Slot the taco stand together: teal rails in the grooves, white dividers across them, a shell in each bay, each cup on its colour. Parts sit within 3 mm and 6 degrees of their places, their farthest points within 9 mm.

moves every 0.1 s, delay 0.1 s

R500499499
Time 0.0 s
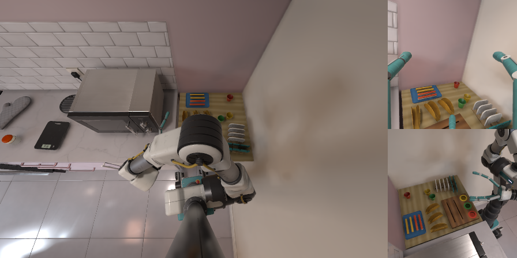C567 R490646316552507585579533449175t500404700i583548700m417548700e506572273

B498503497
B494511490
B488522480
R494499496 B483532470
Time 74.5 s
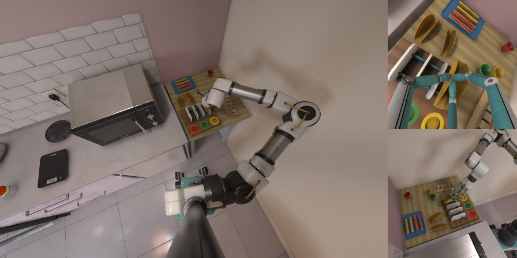C567 R517694384485583553590489542002t500490699i506504699m495503700e609616313

R499500498
Rm503496498
hold
R499500499500501499500
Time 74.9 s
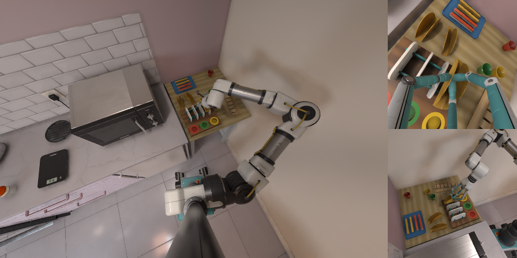C567 R518695384485584553590489542002t500490699i505504699m495503700e609616313

R499502498501501497500
R499504498501501495500
R499505498
R499506499
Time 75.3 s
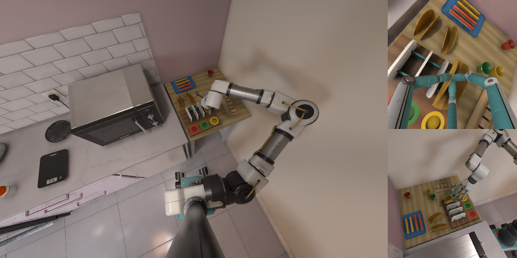C567 R518696383489584553590486541002t500490699i505503699m495503699e607616314

R499510499
R499514498
R499516498
R499516499
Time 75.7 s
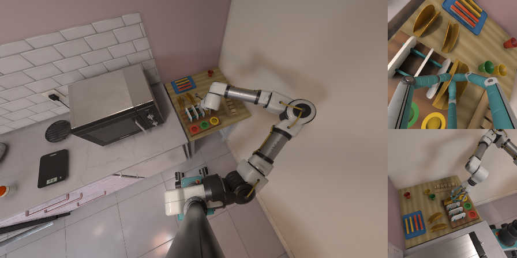C567 R518701383490584553590485541002t500490699i505503699m495503699e606616315

R499513499
R499510499
R499506499
R499505498e500501500
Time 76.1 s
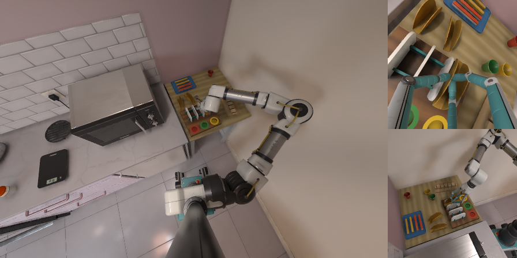C567 R518706383490584553590485541002t500490699i505503699m495503699e605619316

hold
hold
hold
hold
R500499500501498499500
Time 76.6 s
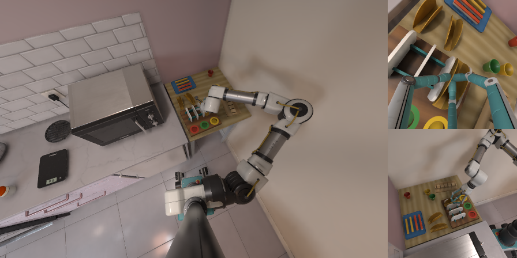C567 R518707383490584553590485541002t500491699i505504699m495503700e605618317

hold
R500499500500498499500
R500499499500499500500
hold
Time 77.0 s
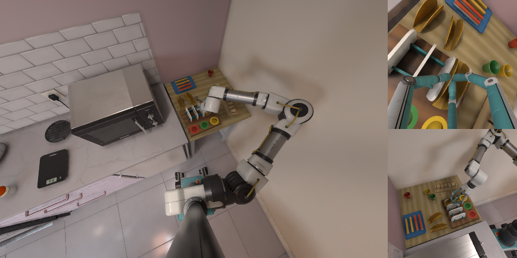C567 R518707383489584553589484543002t500491699i505504699m495503699e605618316

hold
R499500499t500503499i498498499m502497499
Rt500501500i499499500m501499500
Rt500499500i501500500m499500500
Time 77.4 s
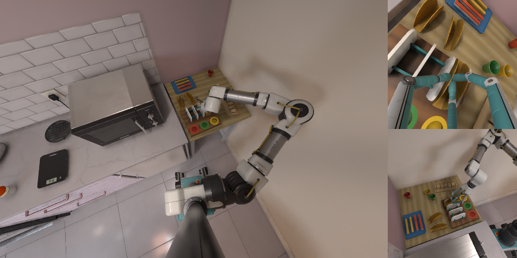C567 R518707383489584554589484543002t500491699i505504699m495503700e606618316

Rt500498500i501501500m499500500
Rt500497500i502501500m498501500
Rt500497500i503501500m498501500
Rt500496501i503501500m497501500
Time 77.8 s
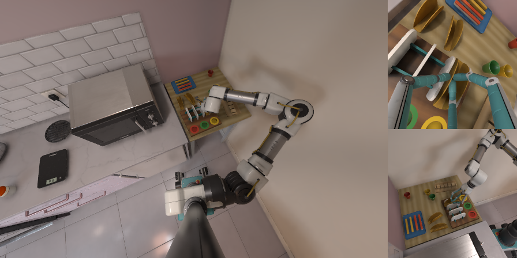C567 R518707383489584554589484543006t500489699i507505700m493504700e606618316

Rt500496501
Rt500495501
hold
R499499499t500495501
R498493499
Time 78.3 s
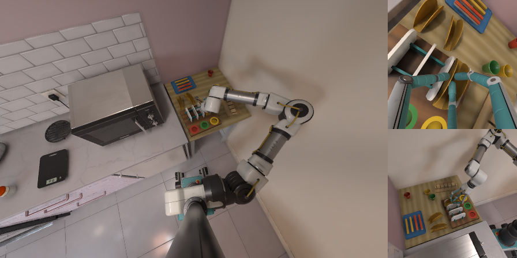C567 R518707384489584554589484543010t500487699i509506700m491505700e606618316

R498486499
R495477502500499500500t500499501i501501500m499501500
R491474507500498500500t500503500m498501500
R482480519500495501500t500504500i501501500
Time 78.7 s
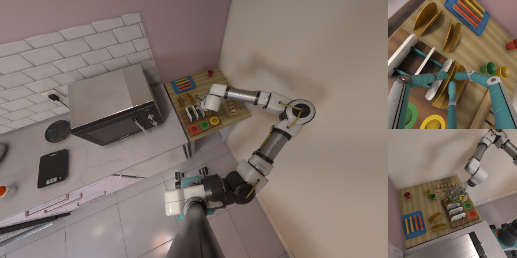C567 R517701384488584554589484544014t500483700i510506700m490506700e606617315

R471490530499493501500i501500500e480502516
R463501538499491502500e471506523
R459507542499490502500
R458511543500490502500
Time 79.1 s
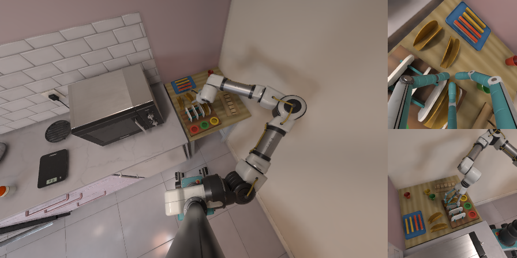C567 R507699395483584551585486551013t500487700i511506700m489506700e599617320

R459513543500490502500
R464519537500491502500
R472523529500492502500
R483523517501495502500
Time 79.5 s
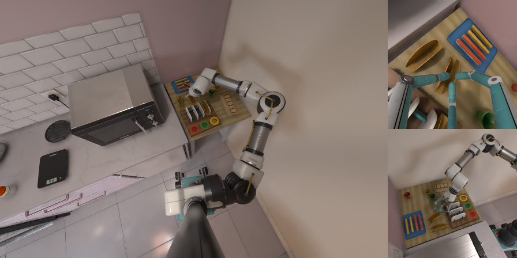C567 R492705410475585547578489561013t500487700i511506700m489506700e587624330

R492519507
R497511501501499501500
hold
hold
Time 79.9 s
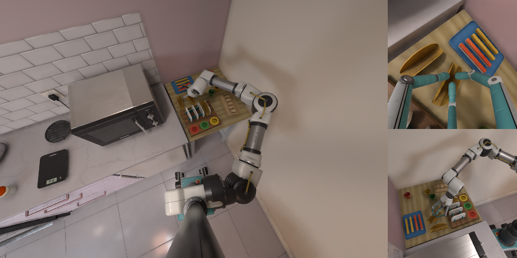C567 R489712413472584546576490564013t500487700i511506700m489506700e583629333

hold
hold
R499506498t500498500i502501500m498501500
R499513497
R499517497
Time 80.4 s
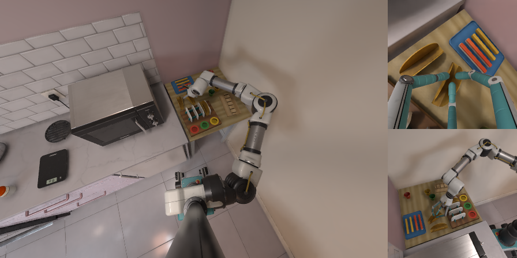C567 R489713413472584547576490564015t500486700i512507700m488507700e583630333

R499516498
R499513498e499505501
R499510499
R499506499
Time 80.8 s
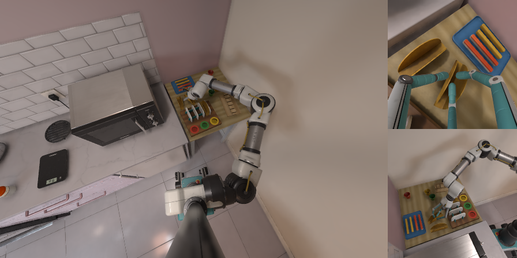C567 R489719412472584547576490564017t500485700i513507700m487507700e582632334

hold
hold
hold
R499500498t500504500i497498500m504498500
Rt500506500i495497500m506497500
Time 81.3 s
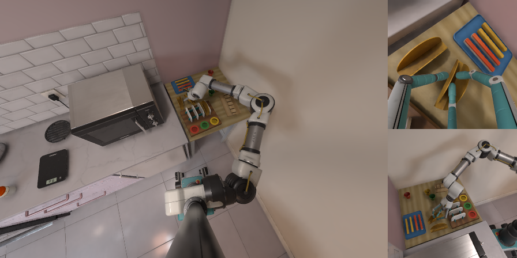C567 R489720413472584547576490564017t500485700i513507700m487507700e582632334

Rt500506500i495497500
R500500499t500506500i495497500m506497500
Rt500502499i495497499m506496499
Ri495497499m501499499
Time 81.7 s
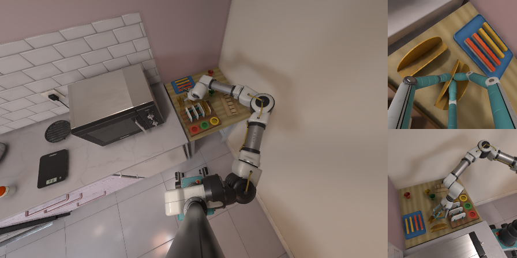C567 R489720412472584547576490564004t500491700i507505700m494505700e582633334

R499499499t500506498i497497498m504497498
Rm503497498
hold
R499497498
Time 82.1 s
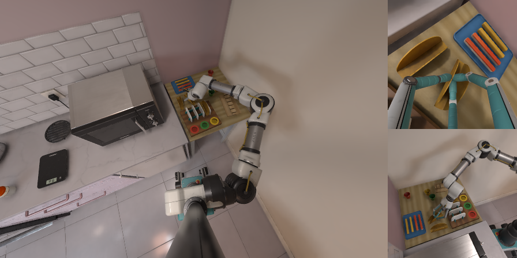C567 R489721413472584547576490564002t500492700i506505699m495505700e582633334

R499491498
R499482498500501500500
R500467497500503500500
R501454493500505500500
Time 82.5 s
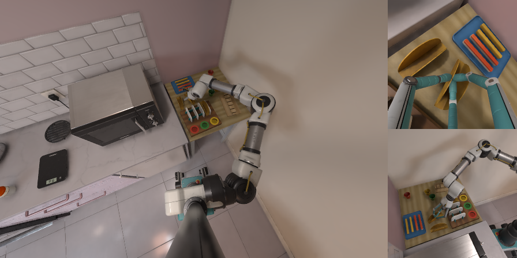C567 R489717412472584547577490564002t500492700i506505699m495505700e582632333

R504445485500507500500
R508444476500509499500e511466484
R515452464500509499500e517466480
R519463453500509499500
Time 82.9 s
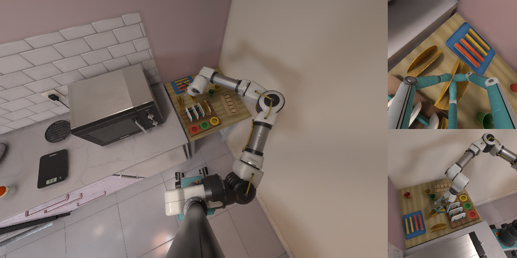C567 R492699407477584549582490556002t500492700i506505699m495505700e585622330

R524478445500509500500
R525489443500509500500i499496499m503495498
R523498446500509500500e525489479
R519503453499507499500e519492483
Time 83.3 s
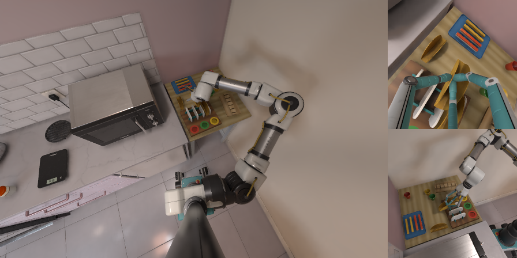C567 R501691389482583552588489547002t500492700i506504699m495504700e594613321

R513508468499505499500e512497490
R507511482
R502509492
hold
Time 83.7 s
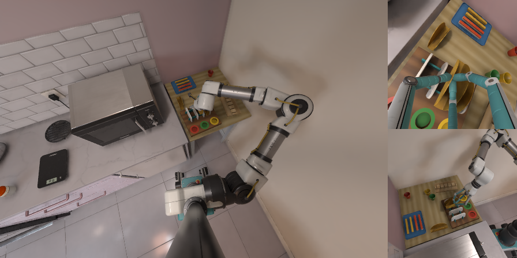C567 R506694378486584553590489542002t500492700i506504699m495504700e599610317

hold
hold
hold
R499503499500499500500
R499508499499498500500
